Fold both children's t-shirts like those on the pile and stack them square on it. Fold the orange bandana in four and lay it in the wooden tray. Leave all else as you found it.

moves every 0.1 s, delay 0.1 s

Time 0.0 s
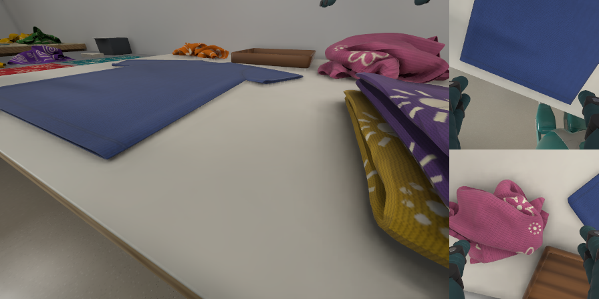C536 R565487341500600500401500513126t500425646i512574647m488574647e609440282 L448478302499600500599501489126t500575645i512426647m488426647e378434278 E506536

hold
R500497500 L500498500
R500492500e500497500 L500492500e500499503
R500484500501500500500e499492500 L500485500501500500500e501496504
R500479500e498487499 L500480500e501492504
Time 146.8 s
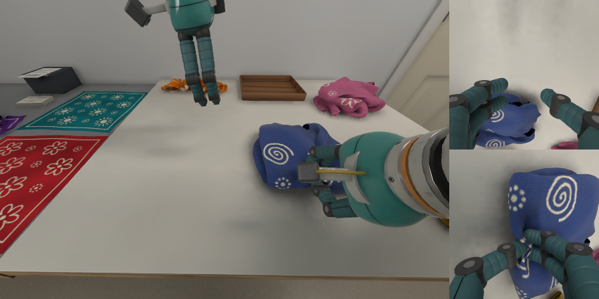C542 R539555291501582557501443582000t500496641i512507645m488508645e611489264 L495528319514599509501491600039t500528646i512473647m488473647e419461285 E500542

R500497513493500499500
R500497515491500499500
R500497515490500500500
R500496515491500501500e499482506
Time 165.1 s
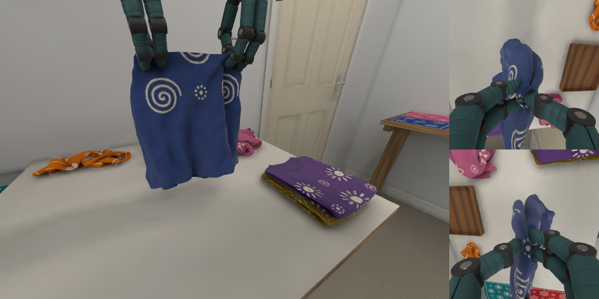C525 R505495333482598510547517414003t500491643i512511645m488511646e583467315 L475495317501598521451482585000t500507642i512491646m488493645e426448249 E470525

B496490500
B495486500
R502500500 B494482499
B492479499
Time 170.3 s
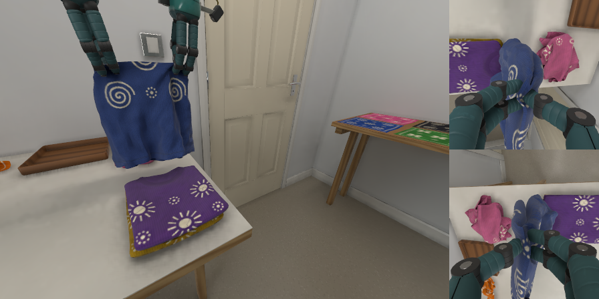C525 R475497355478597514547523415003t500491643i512511645m488511646e551466317 L445497338499597526451477584000t500507642i512491646m488493645e428453251 E470525

R493501505 L493500505
R498500502
hold
hold
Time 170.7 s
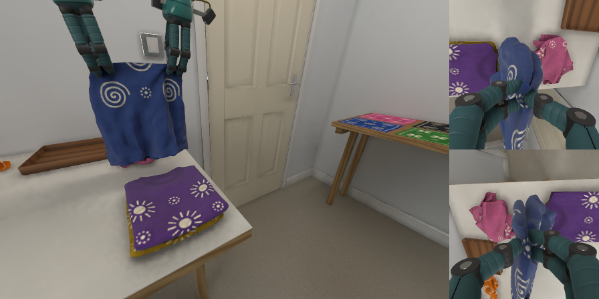C525 R471497357477596515547524415003t500491643i512511645m488511646e547465316 L441497341498596527450476583000t500507642i512491646m488493645e429453252 E470525

L499500500
hold
R501501500
hold
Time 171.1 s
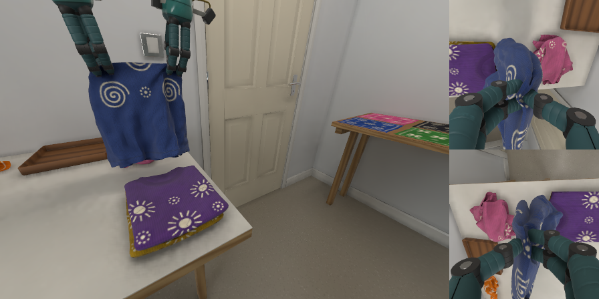C525 R471497357477596515547524415003t500491643i512511645m488511646e547465316 L441497341498596527450476583000t500507642i512491646m488493645e429453252 E470525

R500501500
hold
hold
hold
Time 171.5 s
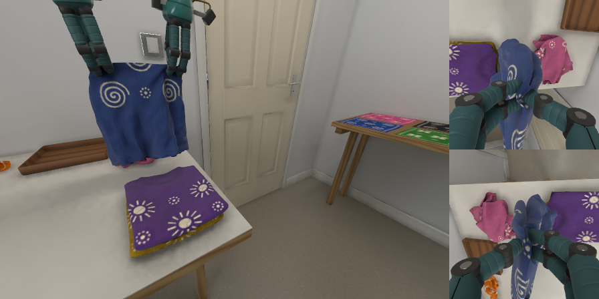C525 R471498357477596515547524415003t500491643i512511645m488511646e547466316 L441497341498596527450476583000t500507642i512491646m488493645e429453252 E470525

E503501
E520506
E546513
E566519
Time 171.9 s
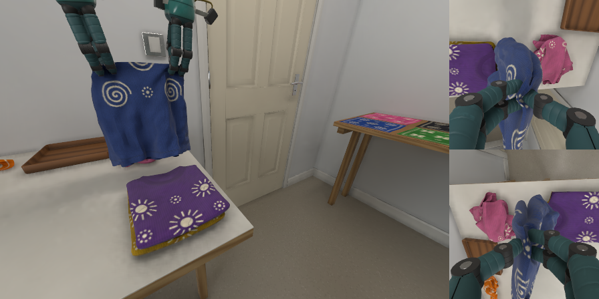C525 R474498358478596516545524414003t500491643i512511645m488511646e549465315 L444497342499596527452476584000t500507642i512491646m488493645e430453254 E471525

E566519
E546513
hold
hold
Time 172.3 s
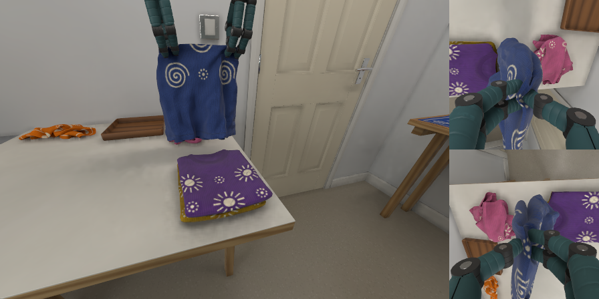C530 R509496360482596521521524405003t500491643i512511645m488511646e571464300 L476495353506596527476476594000t500507642i512491646m488493645e440451271 E486530

hold
hold
hold
hold
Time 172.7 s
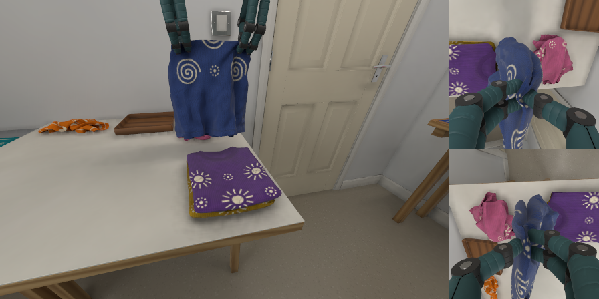C530 R513496360483596521518524405003t500491643i512511645m488511646e573463297 L480495354507596526479476595000t500507642i512491646m488493645e441451273 E488530

hold
hold
hold
hold
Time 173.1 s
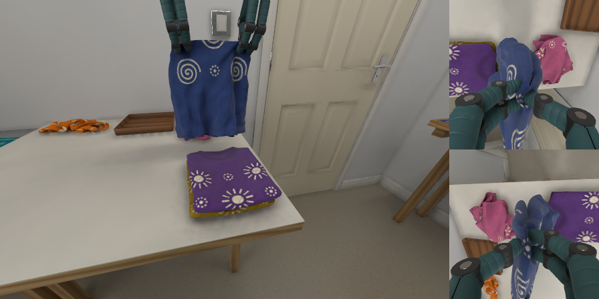C530 R513496360483596521518524405003t500491643i512511645m488511646e573463297 L480495354507596526479476595000t500507642i512491646m488493645e441451273 E488530

hold
R501504503 L501505503
R502509506 L502509505500500501500
R503512507501501499500 L502512506
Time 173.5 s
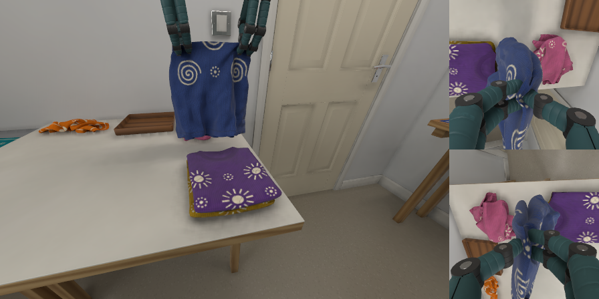C530 R514498361483596521519524405003t500491643i512511645m488511646e573464298 L480497355506596526479476595000t500507642i512491646m488493645e443452273 E488530

R503511506 L502510505501500501500
R502510504 L502510504
R502510503501500499500 L502509503501500501500
R502509503 L502509502500500501500
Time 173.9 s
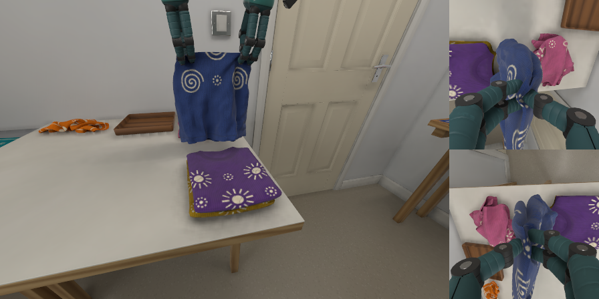C530 R515502363484596523518525405003t500491643i512511645m488511646e573466298 L481501357505596527479475594000t500507642i512491646m488493645e445454274 E488530

R502508502 L502509502500500501500
R502507501500500499500 L502508501500500501500
R502507501501500499500 L502506500500500501500
R501505499 L501504499
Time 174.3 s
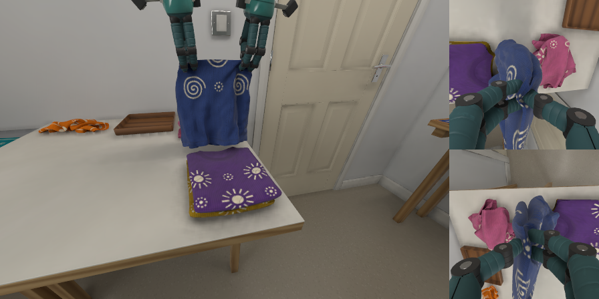C530 R515506364486596524518526405003t500491643i512511645m488511646e573468298 L482505357504596527479474594000t500507642i512491646m488493645e448457274 E488530

R501503497 L501503497
R502502495 L501502494
R503502491 L501502491
R503502487 L503503488
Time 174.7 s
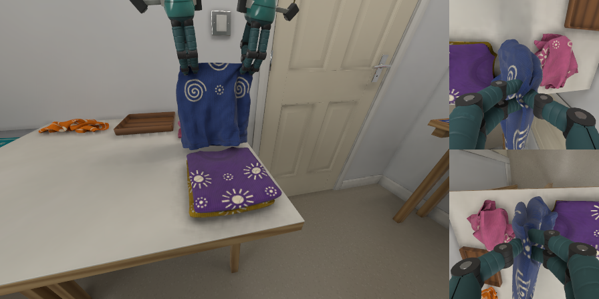C530 R516507362486596524518526405003t500491643i512511645m488511646e575469297 L483506355504596527479474594000t500507642i512491646m488493645e445457274 E488530

R503501484499500501500 L503502484500500499500
R504501483 L504502482
R504502482 L504502482500500499500
R504503483 L504503483
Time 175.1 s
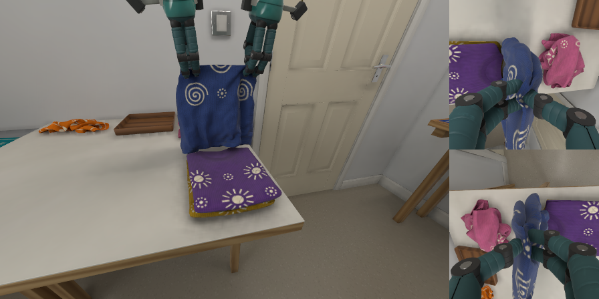C530 R518508354485596524518526405003t500491643i512511645m488511646e583471296 L484507347504596528479473594000t500507642i512491646m488493645e434456273 E488530

R504503484500500501500 L504504484
R503505484501500501500 L503505485500500500500
R503506485 L503506485501500500500
R503506485 L504507485
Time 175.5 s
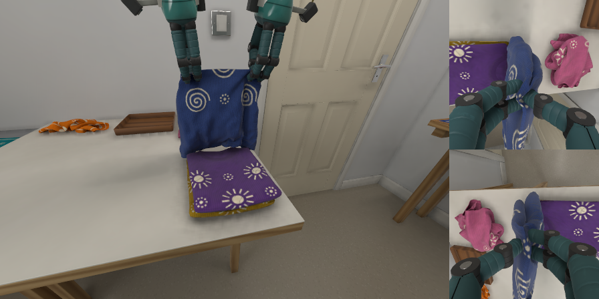C530 R519509348484596525518528406003t500491643i512511645m488511646e587472294 L485509341504596529479473594000t500507642i512491646m488493645e430456272 E488530

R504507485501500500500 L503508485501500500500
R504509485 L503509485
R504510485501500500500 L504509485501500500500
R503510485501500501500 L504510485501500500500
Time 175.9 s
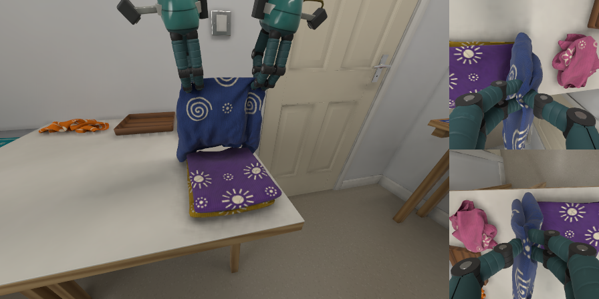C530 R520513342484595526518529406003t500491643i512511645m488511646e593474292 L487512335504595531479471593000t500507642i512491646m488493645e425457271 E488530

R503511485501500501500 L503511485501500500500
R504511485501500500500 L503511485501500500500
R503511486501500500500 L503511486
R503511486502500500500 L504511486501500501500
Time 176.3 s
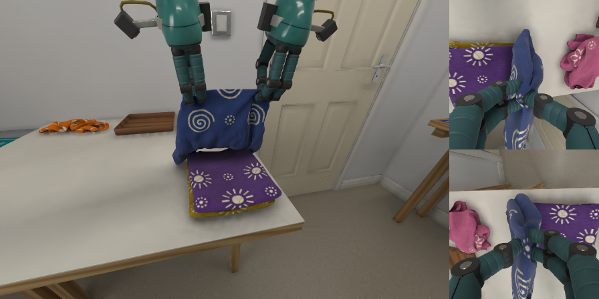C530 R522518334484594529518531407003t500491643i512511645m488511646e599478289 L488518327504594533479469593000t500507642i512491646m488493645e421458270 E488530

R503511486502500501500t500522488 L503511486502500501500
R503512486502500501500 L503512486502500500500
R503512486502500501500 L503512486502500500500
R503512487502500500500 L503512486502500501500
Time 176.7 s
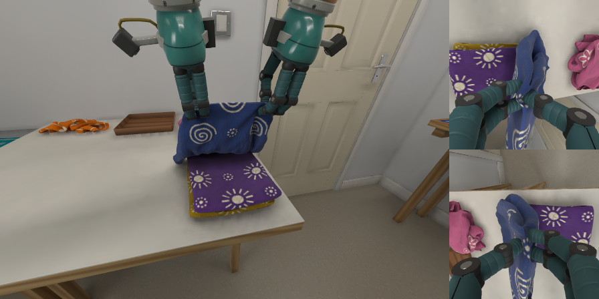C530 R523524328483593532517535408003t500491643i512511645m488511646e603481287 L490523321503593536479466591000t500507642i512491646m488493645e419460270 E488530

R503512487502500500500 L503513487502500501500
R503513487502500501500 L503513488502500500500
R503512488502500501500 L503512488502500500500
R503512489502500500500 L502512488502500501500
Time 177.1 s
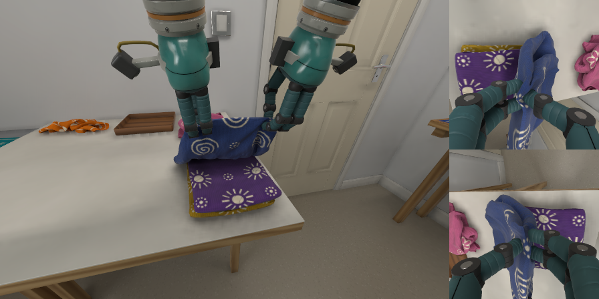C530 R524528323482592535517538409003t500491643i512511645m488511646e606483285 L491528316503592539479463590000t500507642i512491646m488493645e419462270 E488530

R502512489502500500500t500522487 L502513488502500501500
R502512489502500501500 L503512489502500500500
R502512489 L503512490502500500500
R503511490502500500500 L502512490502500501500
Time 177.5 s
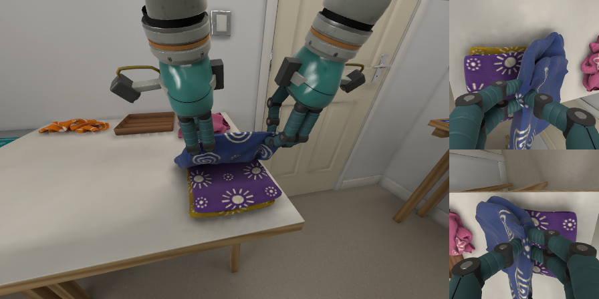C530 R525534318481591538517541410003t500491643i512511645m488511646e609487282 L492534311502591542479459589000t500507642i512491646m488493645e419466270 E488530

R503511491503501500500 L502511490502500501500
R502511491503500501500 L502510491502500500500
R502511491502500501500 L502511491502500500500
R502510492502500501500 L502511491502500501500
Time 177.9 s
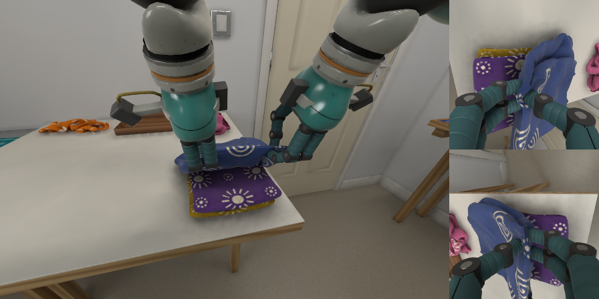C530 R526539314481589541516544412003t500491643i512511645m488511646e610489280 L492538307501589545479456588000t500507642i512491646m488493645e419468270 E488530

R502510492502500500500 L502510492502500501500
R502510492502500500500 L502509493503500500500
R501510492502500501500 L501510492e503504501
R501509493502500501500 L501510492502500501500
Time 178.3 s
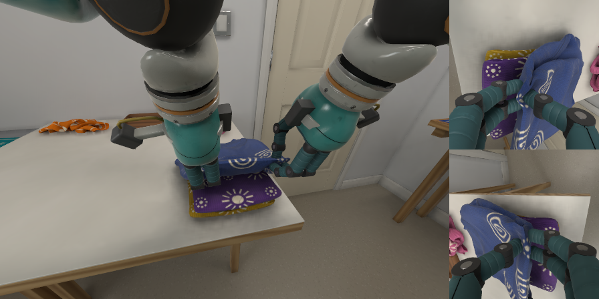C530 R527544310480588544515547413003t500491643i512511645m488510646e612493277 L493543303501588548479453586000t500507642i512491646m488493645e421472271 E488530

R502508494502500500500i500481491 L502508493502500501500
R501508494502500500500 L502508494
R501508493502501501500 L501509494502500500500
R501508494502501501500 L501509494503500501500
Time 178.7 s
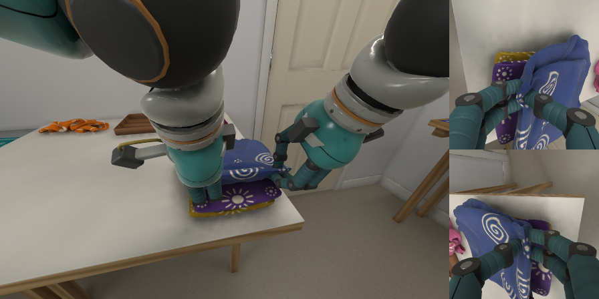C530 R527547308480586547515550414003t500491643i512511645m488510645e613496276 L494546301500586550480451585000t500507642i512491646m488493645e422473271 E488530

R501508494503500500500 L501508494503500501500
R502508494503500500500 L501507494503500501500
R502507494503500501500 L501507494503500501500
R501508494503500501500 L501507494503500500500
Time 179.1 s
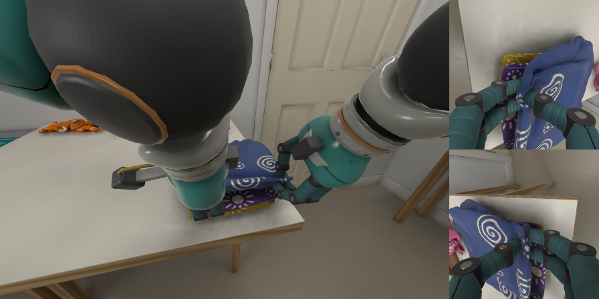C530 R528551305480584551514554417003t500491643i512511645m488510645e614500273 L494550298499584555480446582000t500507642i512491646m488493645e424478271 E488530

R501507495503500501500 L502507495502500500500
R500504497 L501505497
hold
L500501499500500500500
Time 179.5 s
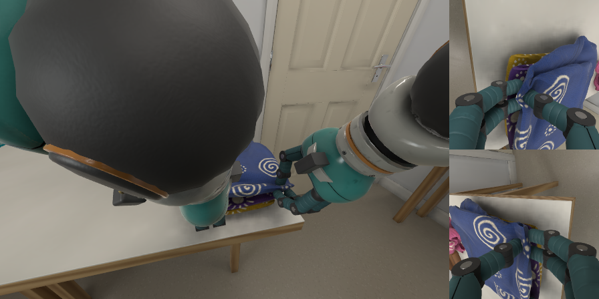C530 R528552304479582553514556418003t500491643i512511645m488510645e615502271 L495552297499582557480444581000t500507642i512491646m488493645e425480271 E488530

hold
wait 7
R500500499t500520489i500483492m500483492 Lt500484492i500515493m500513494
Rt500518490i500484493m500484493 Lt500488494i500512494m500510495
Rt500516492i500486494m500486494 Lt500489495i500511495m500509496
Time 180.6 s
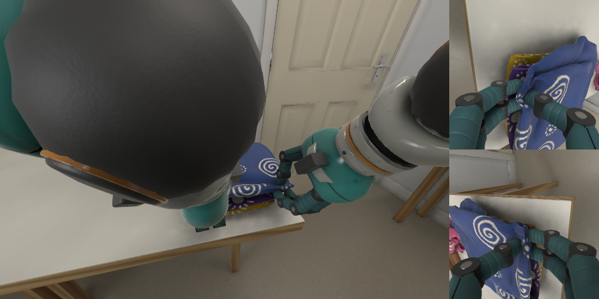C530 R528552304479582553514556418003t500491643i512511645m488510645e615502271 L495552297499582557480444580000t500507642i512491646m488493645e425480271 E488530

Rt500508496i500492497m500492497 Lt500496499i500505498m500503499
R500499500t500496501i500501500m500502500 Lt500506502i500496500m500494501
Rt500493502i500504501m500505501 L499500500t500509503i500494501m500492502
Rt500493502i500505501m500505501 Lt500510502i500493500m500492501
Rt500494502m500505501 Lt500508502i500494501
Rt500497501i500502501m500502500 Lt500506501i500498500m500498500
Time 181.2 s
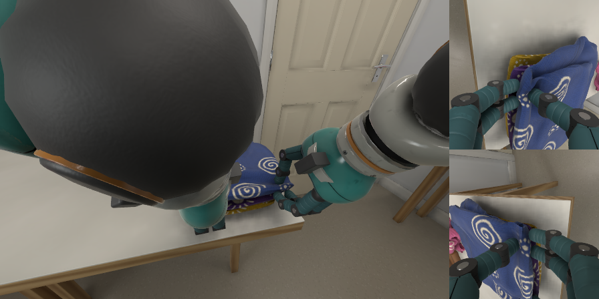C530 R528552304479582553514556418012t500485645i512514646m488514646e615502271 L495552297499582557480444581012t500515645i512486646m488486647e425480271 E488530

Rt500499500 Lt500501500
Rt500498500i500502501m500502500 Lt500501500i500498500m500498500
R500500499i500502500 L500499500
Rt500499500
